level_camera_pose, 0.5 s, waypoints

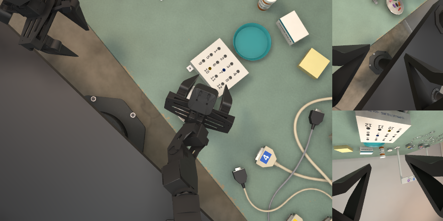R 104 747 117, 37 49 79, -92 9 38, 65. L -192 695 203, 50 80 -34, -27 -23 -93, 66. Camera 877, 0 100 7, 100 0 0
R526687279537549579408509538065 L452674301550580466473477407066

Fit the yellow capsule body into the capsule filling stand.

R525683268528559576406500535065
